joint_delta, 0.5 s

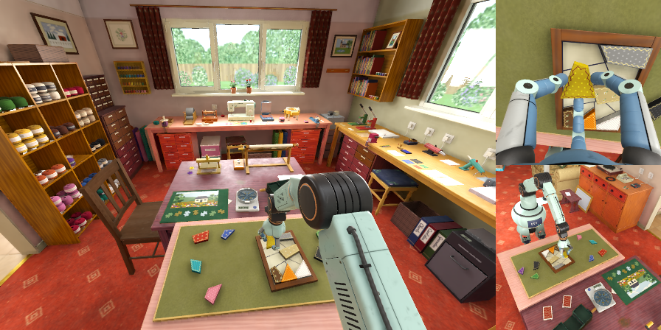R joints -3 47 87 2 34 112, 594 39 82, 12 3 -99, -34 -94 -7, 41, tips 0 -26 146, 25 14 146, -26 15 146. Torso joints 317. Base. Head -6 30. Camera 59 201 794, 86 -9 -50, -10 -99 0

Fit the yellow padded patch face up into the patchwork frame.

R559444623521461221485t500502499i496498499m504498499 B500500500
